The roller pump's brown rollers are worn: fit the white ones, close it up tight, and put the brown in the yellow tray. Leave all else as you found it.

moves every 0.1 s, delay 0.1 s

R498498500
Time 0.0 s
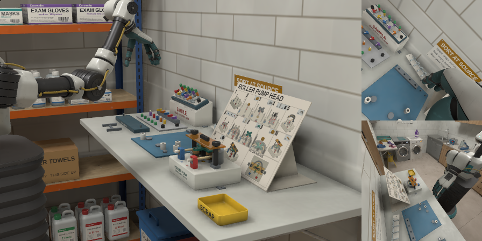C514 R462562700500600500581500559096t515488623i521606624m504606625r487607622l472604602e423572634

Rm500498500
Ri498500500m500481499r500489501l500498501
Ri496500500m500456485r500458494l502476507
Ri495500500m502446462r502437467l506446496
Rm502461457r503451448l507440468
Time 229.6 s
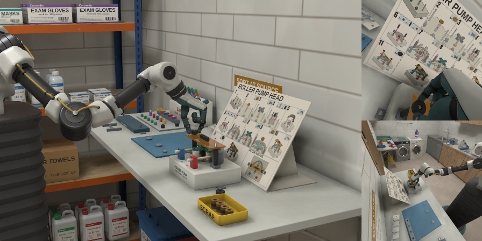C514 R511611638500600501598500519008t512531624i515564625m507544568r490540560l479540555e419595602

R499498499499524500500t509532486i507466484m500500497r500501498l500501498
R498498499500524500500
R498498499500523500500
R498498499499523500500t509533485m500501498r499501499l500501498
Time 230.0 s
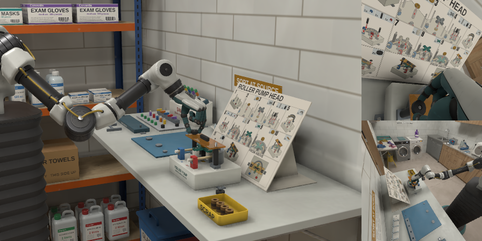C514 R511611638500600501599500484008t512531624i515564625m507544565r490541558l478541553e420599613

R498498499499523501500
R498498500499520500500
R498498500499513500500t509533485r500501499
R497497499500509500500
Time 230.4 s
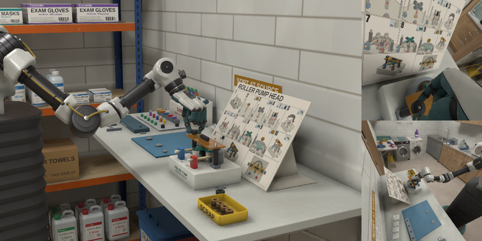C514 R511611637500600500589500454009t512531624i515564625m507545563r490542557l478542551e421600625

R498498500500500500500
hold
hold
hold
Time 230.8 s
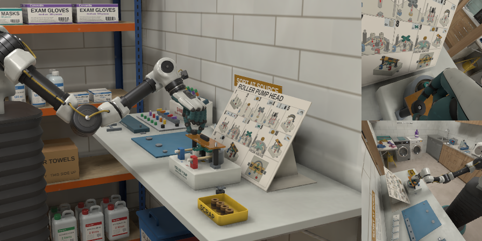C514 R511611637500600500587500451009t512531624i515564625m507545563r490542556l478542551e422600626

Rt510533485i507467485r500501500
Rt509531487i506470487
Rt504514496i502486496
R498497500t500499500i500501500r500499500
Rt500497500i500502500
Rt500496500i500504500
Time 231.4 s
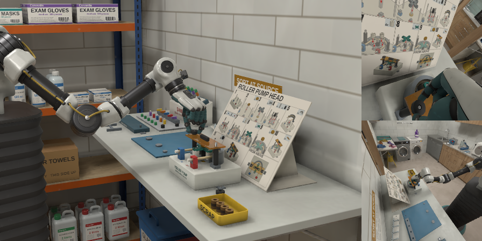C514 R511611637500600500587500451011t512529624i515566626m507545563r490542556l478542551e422600626

Rt502491500i500508500m500499504r500499502l500499501
Ri500508500m500499506r500499506l501498505
Rt502496500i500503500m500500506r500499506l500499504
Ri500499500m499500506r500499503l500500504
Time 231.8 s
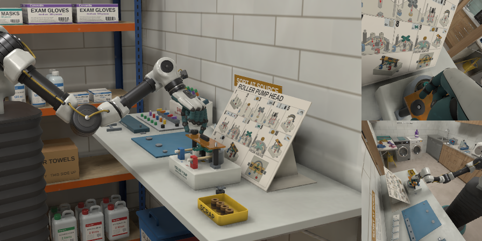C514 R511611637500600500587500451023t514521624i515574626m507544568r490541560l478540554e422600626

R499493500m499500505r500500502l500499504
R498486499m500500504r500500502
R495482490m500500502l501499503
R490483477500499500500r500500502
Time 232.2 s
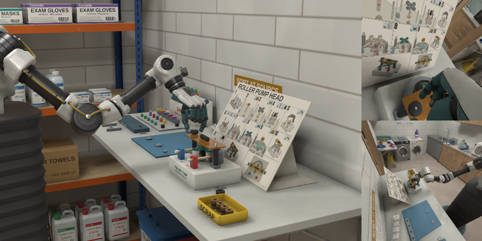C514 R511608637500600500587500451022t514521624i515573626m506544573r490541563l478539558e422599626

R487486462500498500500r500500502
R487488451
R492491446500498500500
R503496441500497500500
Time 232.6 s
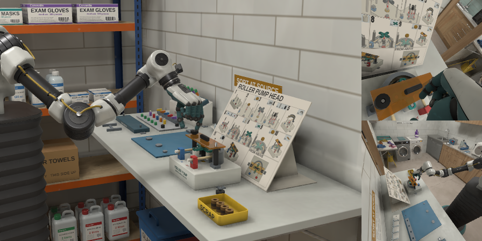C514 R506603620500600500588500452022t514521624i515573626m506543574r490540565l479539560e421595606

R516504443501497500500
R528513449501497500500
R535523455500497500500
R537534463500497499500
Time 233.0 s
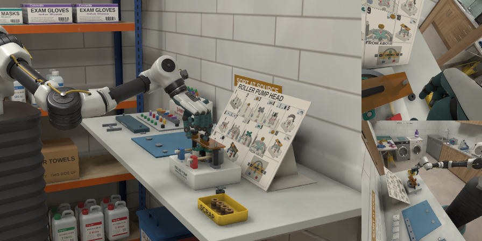C514 R514607597500600500590500457022t514521624i515573626m506543574r490540566l479539560e417579582

R532542470500498499500
R525548475499498499500
R516546482499498499500
R507537490
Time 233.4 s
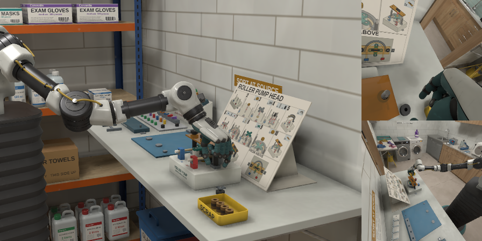C514 R527624584499600501591501459022t514521624i515573626m506543574r490540566l479539560e422584594

R501524495499499499500
R499511500
hold
hold
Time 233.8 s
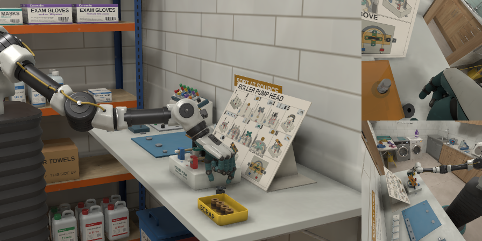C514 R528633581500600500592500460022t514521624i515573626m506543574r490540566l479539560e424586600

hold
hold
hold
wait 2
R497506501
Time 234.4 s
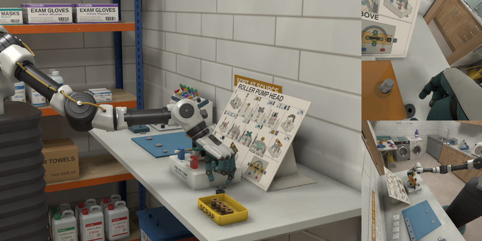C514 R528634581500600500592500460022t514521624i515573626m506543574r490540566l479539560e424586600

R498514500
R498518500
R498515501
R497510501
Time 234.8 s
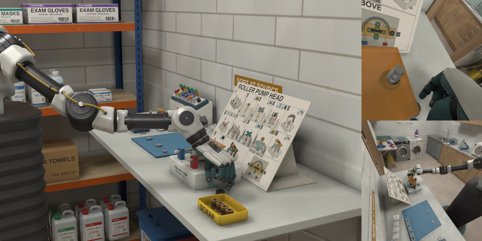C514 R528640581500600500592500460022t514521624i515573626m506543574r490540566l479539560e425587603

hold
hold
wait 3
R498497500
hold
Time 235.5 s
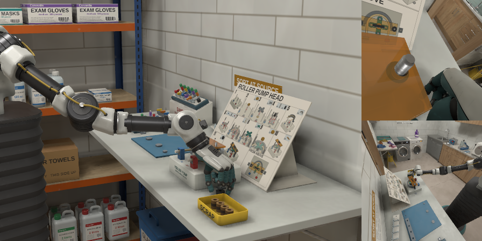C514 R528642581500600500592500460022t514521624i515573626m506543574r490540566l479539560e425588604

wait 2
Rt501504501i500494500
hold
Rt500505500i500494500
Rt500506500i500494500
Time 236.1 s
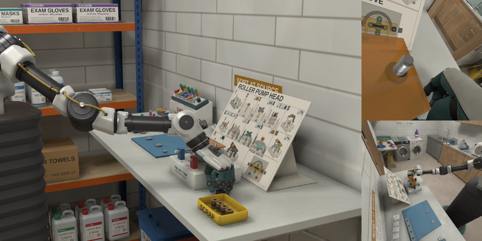C514 R528642581500600500592500460017t515524625i515568626m506543574r490540566l479539560e425587604

Rt500506500i500494500
Rt500502500i500493500
Rt501506498i501493498
Rt501513496i502487495m500500497r500500497l500500498
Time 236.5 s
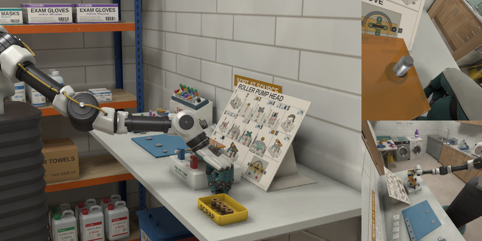C514 R528642581500600500592500460012t515527625i515564627m506543574r490540566l479539560e425587604

Rt502519494i503483493l501500497
Rm500500497r500500497
R497492501500499500500t501519494i503483494m500500497r500500497l501500497
R497482501500497500500t501518495m500500497r500500497
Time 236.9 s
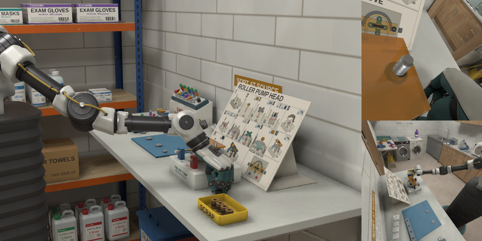C514 R528642581500600500592500460010t515528624i515563625m506544571r490540563l479539557e425587604

R497470502500490500500m500500497r500500497l500500498
R497460505500481500500m500500497r500500497l500500498
R497453508500473500500
R496452511500468500500m500500497r499501498l500501498
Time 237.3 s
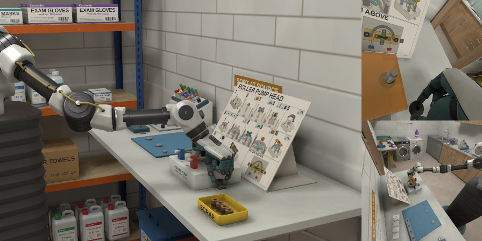C514 R528632582500600500597500474010t515528624i516563625m506544567r491540559l479539554e423585597

R496455515500466500500
R496457518501465500500
R496459523501465500500m500501498r500501499l500501499
R495460527501465500500
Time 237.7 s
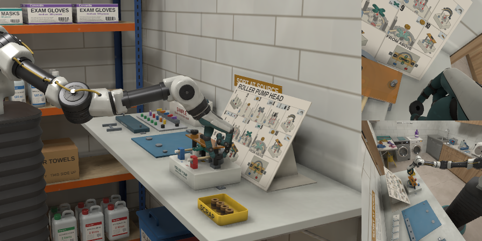C514 R528614588500600499598500520010t515528624i516563625m506544564r490541557l479540552e424576590

R495466531501470500500
R495476530500478500500r500502499l500501499
R495487523500487500500
R495494512500494500500
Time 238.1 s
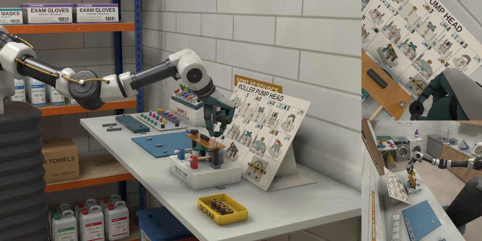C514 R527601599500600500581500559011t515528624i516563625m506545563r490542556l478541551e431569598

R496498505
hold
hold
hold
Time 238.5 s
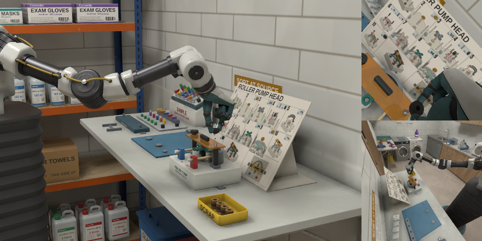C514 R526600602500600500577500563011t515528624i516563625m506545563r490543556l478542551e432569599

hold
R497498500500500500500
R498501500
R499506501
R500511501
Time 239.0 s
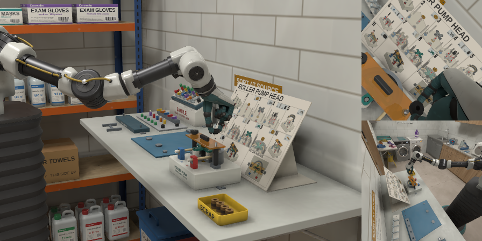C514 R527601602500600500577500563011t515528624i516563625m506545563r490543556l478542551e432569599

R499513500
R498513501
R497513501
R497509500500507500500
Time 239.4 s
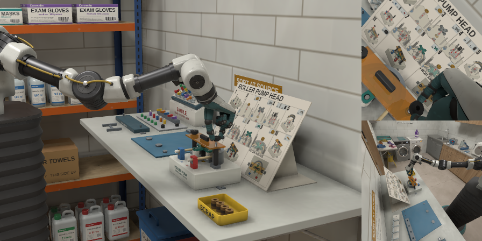C514 R527607602500600500577500563011t515528624i516563625m506545563r490543556l478542551e432570600

R497503499500520500500
R497499499500529499500
R496498499500533499500
R497498500500534500500t502519494
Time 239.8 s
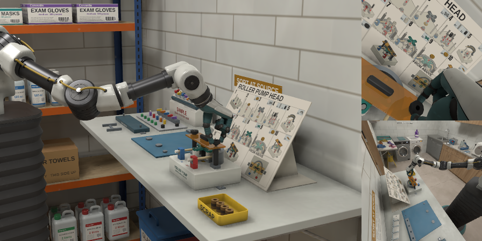C514 R527609602500600500593500538011t515529624i516563625m506545563r490543556l478542551e427576595

R497498500500533500500
R497498500500533500500
R497498499500533500500t503517495
R497498500500527500500
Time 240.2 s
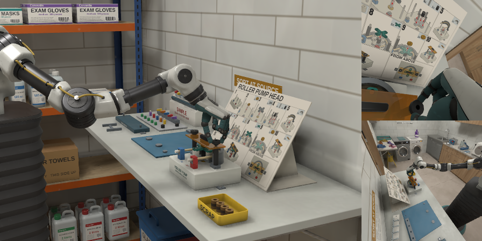C514 R527609602500600500600500491010t515529624i516564626m506545563r490543556l478542551e424582595

hold
R498498500500504500500
hold
hold
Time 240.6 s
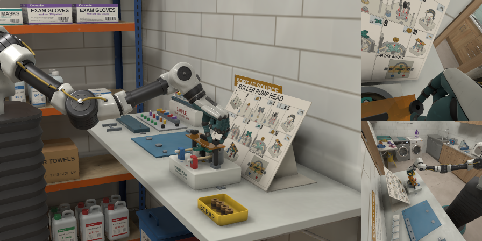C514 R527609602501600500596500473010t516529624i516563625m506545563r490543556l478542551e425585600

R498497500t500509498i501491498
Rt499500500i500499500
Rt500498500i500502500
R496497499t500496500i500504500
R485497495t500493500i500508500m500500502r500499502l500499501
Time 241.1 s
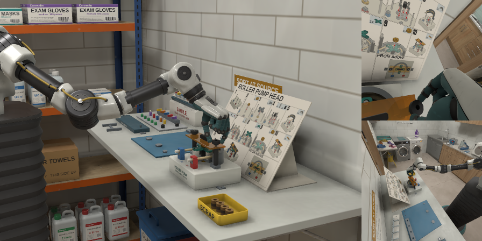C514 R527609602500600500596500473014t516527625i516566626m506545563r490543556l478542551e425585600

R473498493i500508499m500499507r500496504l501497503
R469498500m500498508r500499505l500499504
R474498513t500499500i500500499m500499507r500499503l501499503
R488498529t499500500i500498500m500500505r500501504l501500505
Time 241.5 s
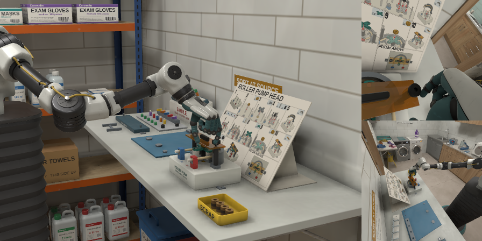C514 R517609601501600500596499473024t516521625i515577625m506543570r490541560l478540554e418582586

R502499538i500496500r500500504l501499504
R516499523i501498500l500500504
R522500497i500498500r500500502
R517499480l500500501
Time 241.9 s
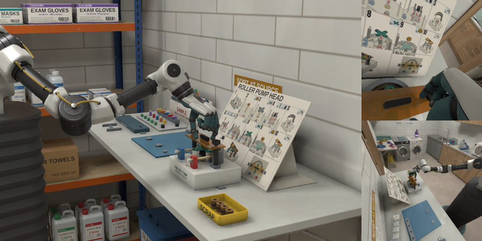C514 R519609610500600500596500473023t515521625i515573625m506543574r490541564l479539559e421588596

R506498477500500500500r500499501
R494497476
R484498477
R477498490
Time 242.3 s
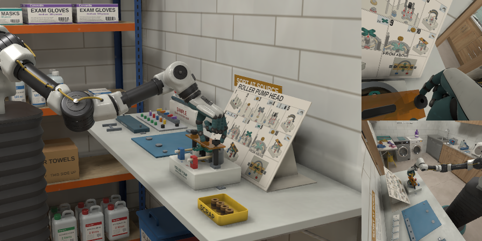C514 R522609603500600500596500473027t515521625i515581626m506543574r490540566l479539560e422585595

R476498509i500490500
R487498529i500493500
R502498537i500496500
R515499521i501500500
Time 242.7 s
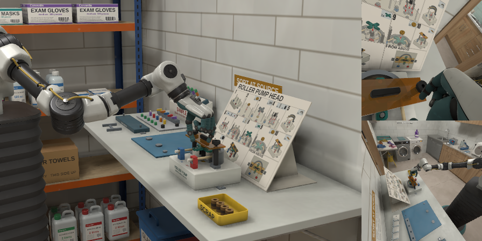C514 R515609607501600500596499473022t515521625i515571626m506543574r490540566l479539560e417584586

R521500495i500502500
R516500479i500502500
R506498477
R494497476
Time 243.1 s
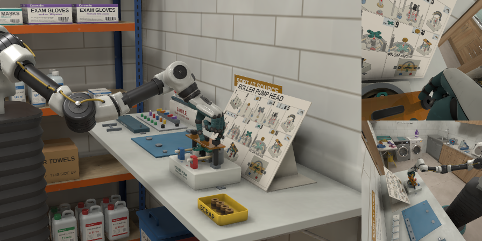C514 R523609607500600501596500474021t515521625i517570625m506543574r490540566l479539560e423587598

R484498477i498501500
R477498491i498493499
R476498510i499491499
R486498529i500493499
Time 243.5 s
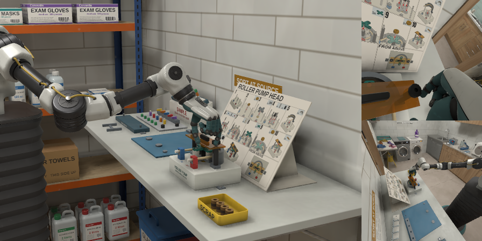C514 R518609601500600500596500473024t515521625i514576626m506543574r490540566l479539560e418582586

R501498537
R515499520i501500500
R522500495
R516500479
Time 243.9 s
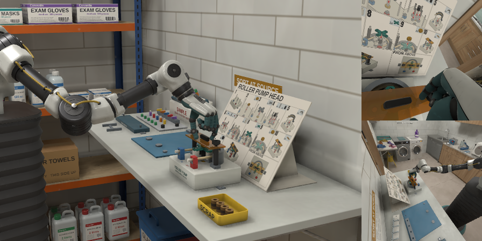C514 R520609610500600500596500473022t515521625i515571625m506543574r490540566l479539560e421588596

R506498477
R494498476
R484498477i498501500
R476498491i498493500
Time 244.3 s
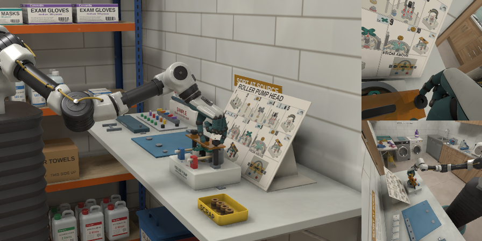C514 R523610604500600501596500474025t515521625i517579626m506543574r490540566l479539560e422585595

R475497509i499491500
R487498529i500492499
R501498538i500495499
R515499521i501500500
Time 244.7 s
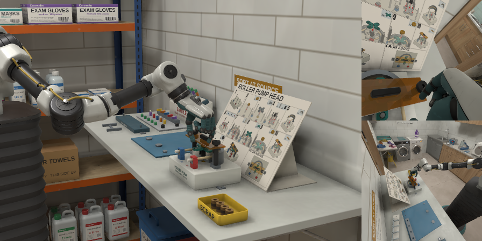C514 R515609607501600500596499473021t515521625i515571625m506543574r490540566l479539560e417584587

R522500495
R516500479i500502500
R507498478
R500497483
